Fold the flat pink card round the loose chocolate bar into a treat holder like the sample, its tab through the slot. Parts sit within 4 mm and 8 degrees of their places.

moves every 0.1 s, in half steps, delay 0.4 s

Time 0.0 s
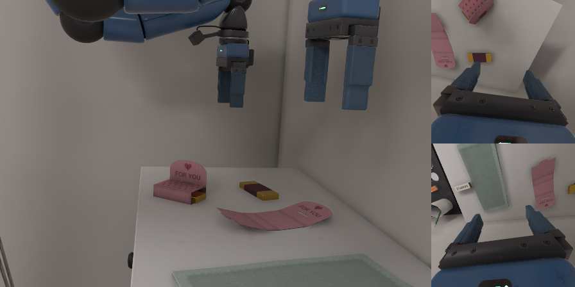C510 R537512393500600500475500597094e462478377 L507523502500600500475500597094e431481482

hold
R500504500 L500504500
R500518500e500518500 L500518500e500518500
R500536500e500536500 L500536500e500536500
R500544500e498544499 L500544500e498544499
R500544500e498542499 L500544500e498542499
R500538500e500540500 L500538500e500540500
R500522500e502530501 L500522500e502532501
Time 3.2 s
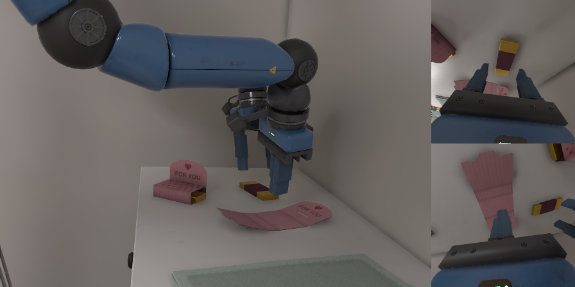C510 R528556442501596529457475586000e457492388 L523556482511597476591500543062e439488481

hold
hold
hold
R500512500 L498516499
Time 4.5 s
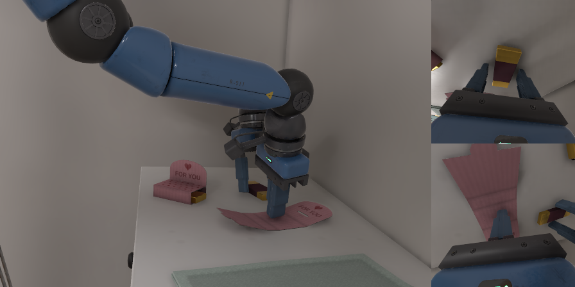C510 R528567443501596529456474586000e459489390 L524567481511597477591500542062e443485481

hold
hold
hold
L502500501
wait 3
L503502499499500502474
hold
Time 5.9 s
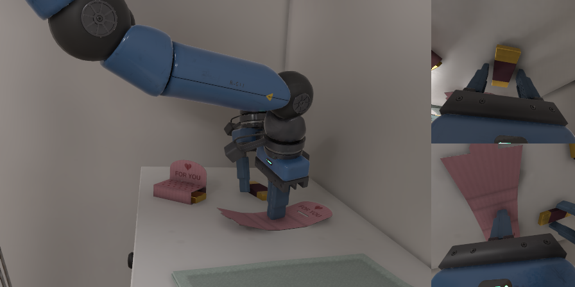C510 R528567443501596529456474586000e460489391 L524567481510597476591500542053e444484481

R473506494 L500470500
R448506492 L500458500
R423506490 L498454499
R407508489 L498464499
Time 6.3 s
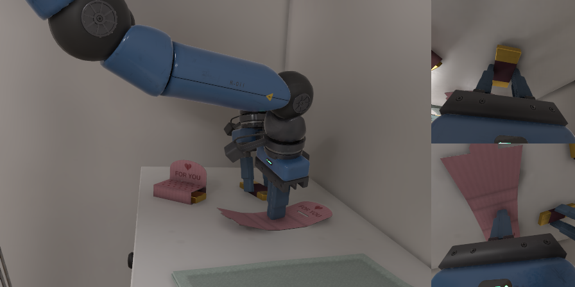C510 R528567443502596529456474586000e460489391 L524567481510597476591501542040e444484481

R401508490 L498482499
R401508490
R406508490
R417508491 L496500492
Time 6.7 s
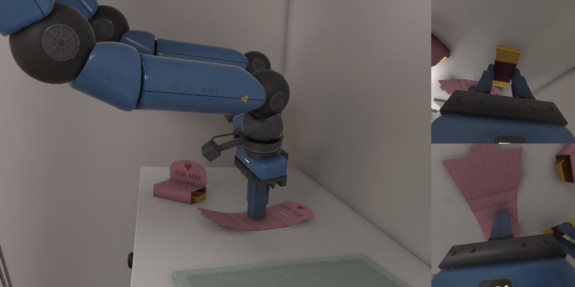C510 R517567442502596529456475586000e449496387 L524558481510597476591500542040e441487481

R436508491 L485498476
R457498493 L468496450
R474480495 L450496424
R479462491 L439496407
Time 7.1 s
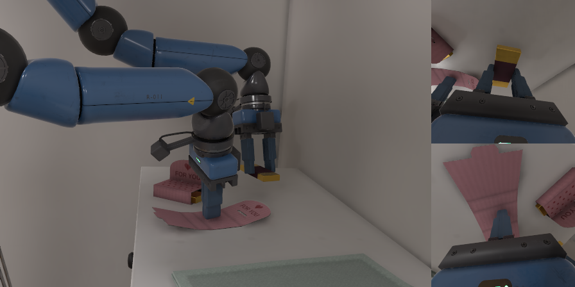C510 R495567440502596529456475586000e428505377 L524557481510597476591501542040e440487480

R471450486498500503500 L435494399
R452450475496500509500 L433496398
R429454465494500513500 L435500399
R421468460493500514500 L440506410
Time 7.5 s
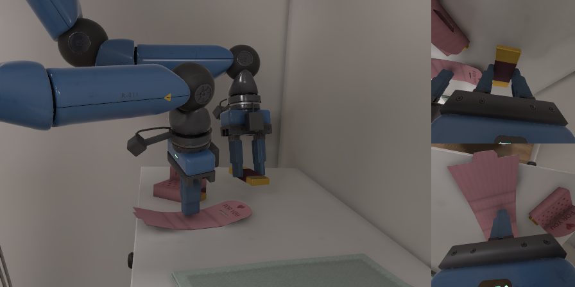C510 R490564439502596529456474586000e424506375 L516556468510597477591500542040e432494475

R424480462494500513500 L450518426
R444494472495500511500 L468528450498498499500
R468506486 L486530474
R487510494 L495524489
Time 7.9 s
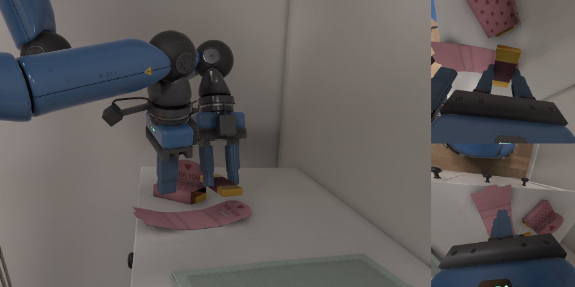C510 R477554432495596526458475587000e418507370 L501556446511597477591500542040e417501468

R495508497 L498516496
L498508499
hold
hold
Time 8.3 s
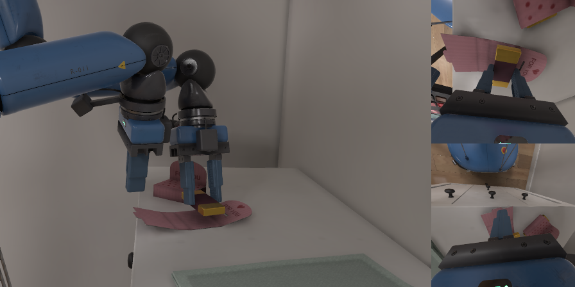C510 R467553427490597523459475588000e411507365 L495562437511597476590500543040e410503465

hold
hold
hold
L494506501500502500500
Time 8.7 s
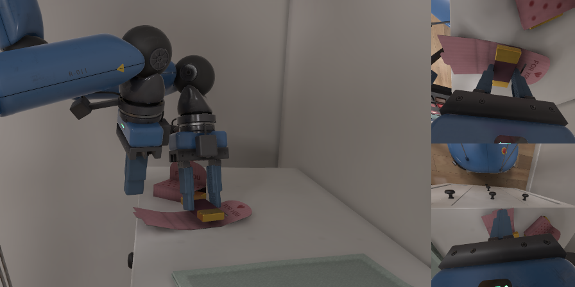C510 R467554427489597523459474588000e410507365 L495563436511596476591500543040e410504465

L490514501
L491516499500502500500
L497512498
hold
L500502500
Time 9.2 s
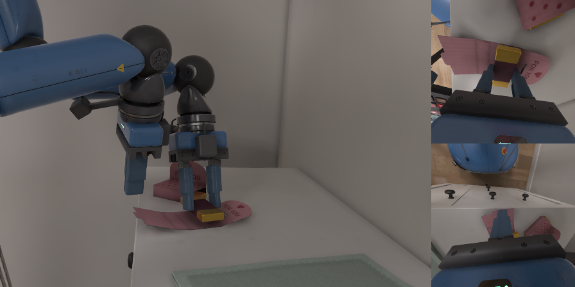C510 R467554427489597523459474588000e410507365 L495564436511597476591500542040e410504465

hold
hold
hold
hold
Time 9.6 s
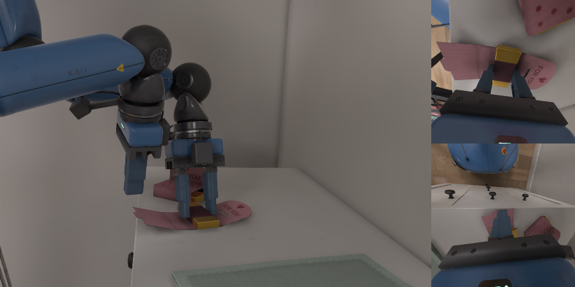C510 R467554427489597523459474588000e410507365 L493567436511597476591500541040e409504465

hold
L497498501
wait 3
L500500500500500500510
L500500500500500500509
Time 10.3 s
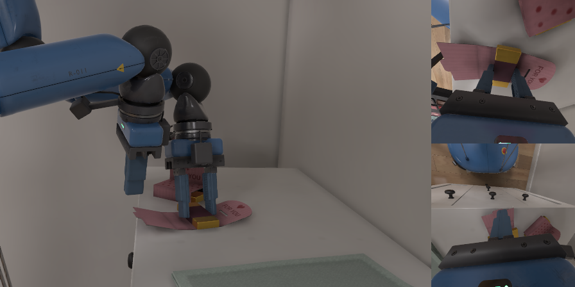C510 R467554427489597523459474588000e410507365 L493567436511597476591500541040e408504465

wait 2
R496502499 L500490500
R492504497 L500474500
R488508497 L506468502
R482512495 L516472505
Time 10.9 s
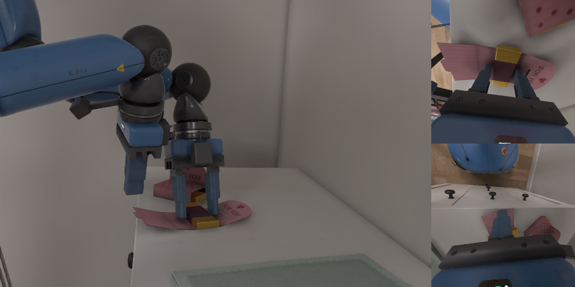C510 R467554427489597523459474588000e410507365 L493567436511597476591500541049e408504465

R480516494 L534482513
R484518495502502501500 L558492524
R489522495 L583498533
R494524498500500500500 L602500541
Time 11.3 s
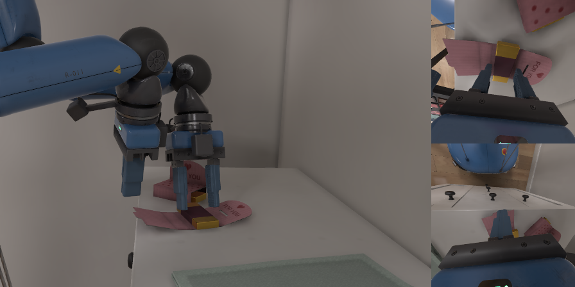C510 R465556426489597523459474588000e408507363 L494562437511597476591500541049e410504465

R500524500 L601500540500502500500
R503526502 L579500533
R503524502 L551506521
R502518501 L526518512
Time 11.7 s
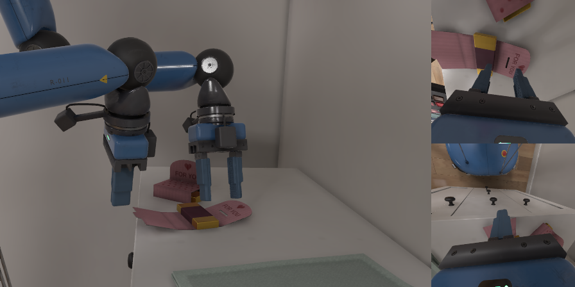C510 R461559425489596524460474588000e406507361 L506560441511597476591500541049e421500465

R502512501 L509524504
R502508501 L500524500
R502506501 L498518499
R500504500 L500510500
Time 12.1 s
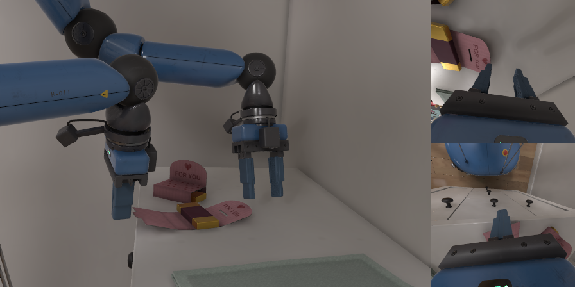C510 R462565425489597524460474588000e406507361 L524561449510596476592501540049e439489467

R500502500 L501504498
hold
hold
hold
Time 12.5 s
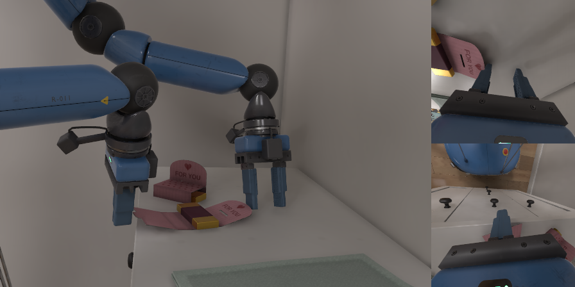C510 R462567426489597524460474588000e406507362 L525566449510597476592500540049e442487467

R503500502 L496502499
R508498503 L494502498502498501500
R509488504 L495502497
R509480504 L498500499500500500500
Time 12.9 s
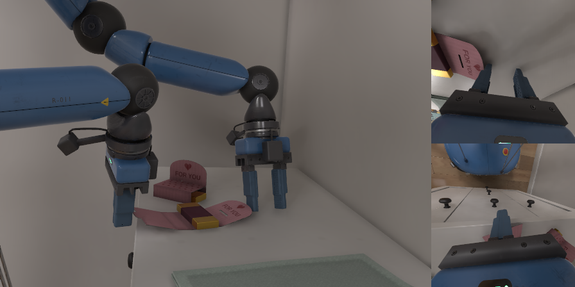C510 R462568426489597524460474588000e406507362 L525567449510596476592500540049e442486467

R509478504
R513476506501500498500
R524466511
R535458516
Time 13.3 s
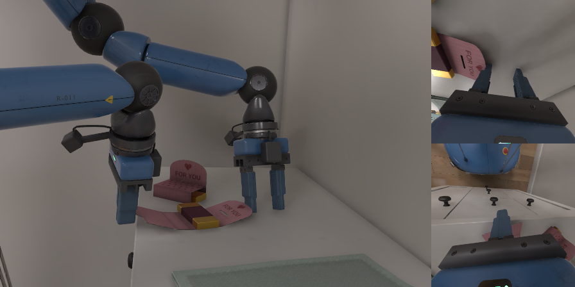C510 R464566426489597524460474588000e407507363 L524567448510597477591500541048e442487467

R537464517
R537476517
R540494519499500497500
R541510518
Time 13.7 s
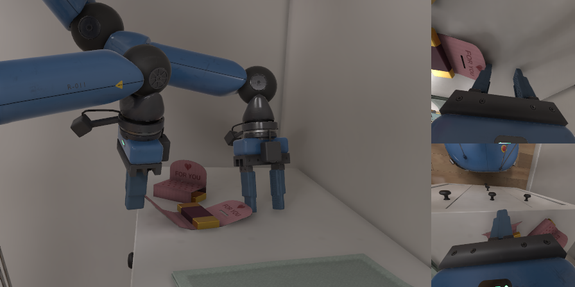C510 R468559428490597524460474588000e410507365 L524567449510597477591500541048e441487467

R533514515
R527514513
R524510511501500498500
R522508510
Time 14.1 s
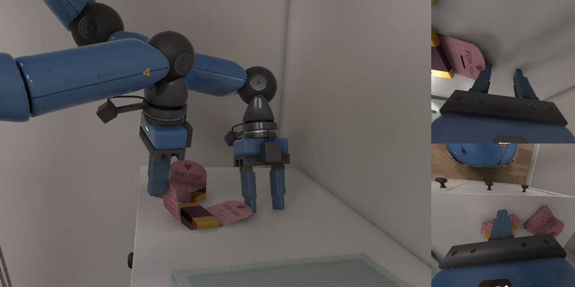C510 R477556432491597524459474588000e417507370 L524567449510597476591500541048e441487467

R518506509
R513508506
R509506504501500498500
R505502503
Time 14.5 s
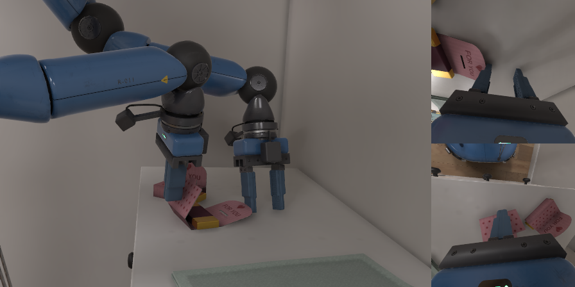C510 R483559435491597524459474588000e424506374 L524567449510597476591500541048e441487467

hold
hold
hold
R502504501
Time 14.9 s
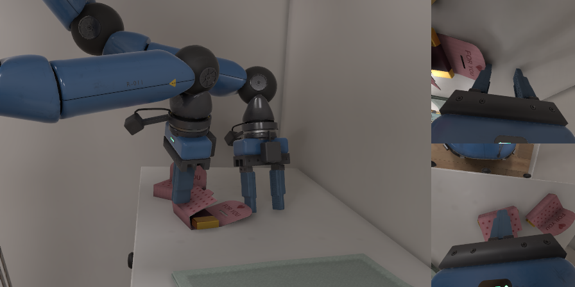C510 R486560436492597525459474588000e425506375 L524567449510597476591500541048e441487467

R505506503500502500500 L500498500
R505508503 L497490501
R503508502 L493480500499500502500
R502508501 L489476498498500506500
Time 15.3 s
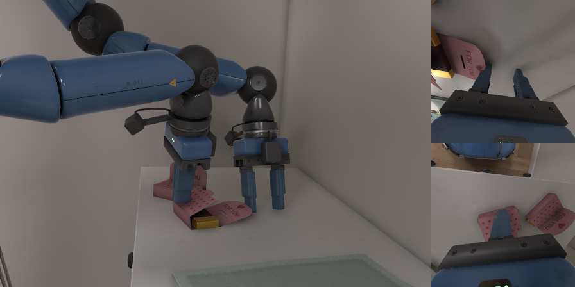C510 R486560436492597525459474588000e425506376 L524567449510597476591500541048e441487467

R500508500 L489474495495500511500
L487476494493500514500
L486478493491500518500
L483486493490500522500
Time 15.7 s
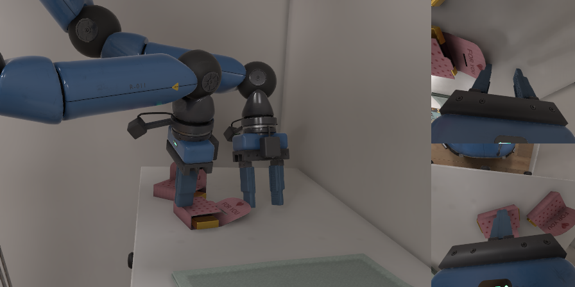C510 R487562437492597525460474588000e426505376 L523564449509597476591501541048e440488467

L483492493490500522500
L484496492492500519500
L486496493493500517500
L489496495495500511500
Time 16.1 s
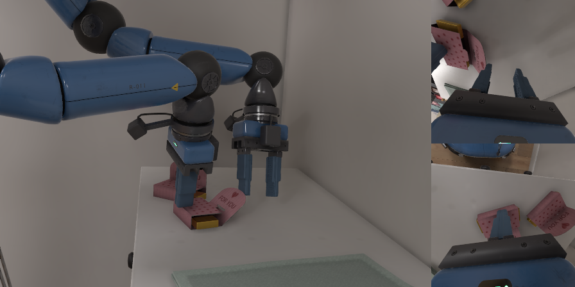C510 R487562437493597525460474588000e426505376 L519559447496595470590517540048e444485468

L495496497497500505500
hold
hold
hold
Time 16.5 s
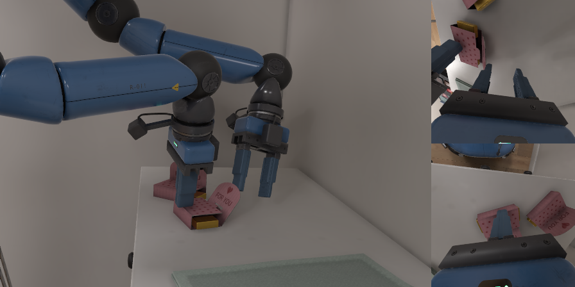C510 R487562437492597525460474588000e426505376 L516558446485592465587529539048e449481468

L489504498
L478506493
R496506499 L477504492
L479500491
L481500492
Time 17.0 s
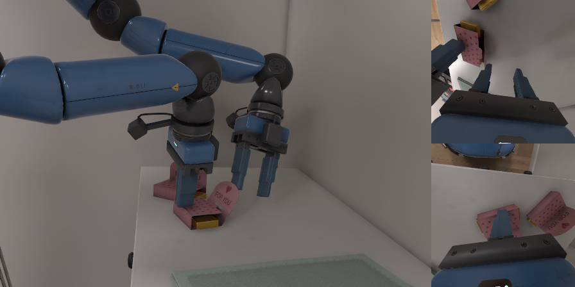C510 R487562437493597525460474588000e426505376 L516558445484592464587531539048e449480468

L483500493
L483500493
L486500493
L487500494
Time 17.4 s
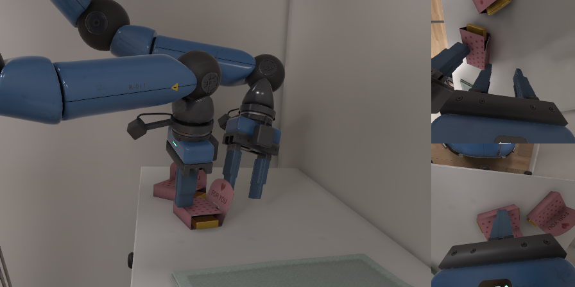C510 R487562437493597525460474588000e426505376 L511558444484592464587531539048e443485468

L492500494
L493502496
hold
hold
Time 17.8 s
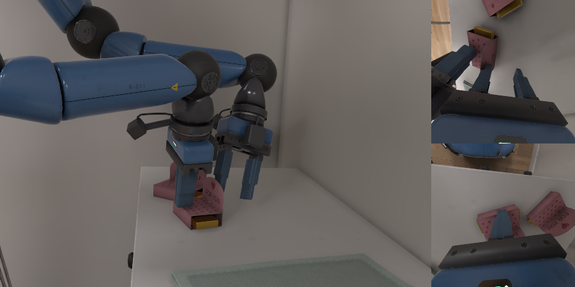C510 R487562437493597525460474588000e426505376 L508558442484592464587531539048e439489467

R500506500
L498502499499498502500
hold
R500504500500500500540 L501502498500500500503
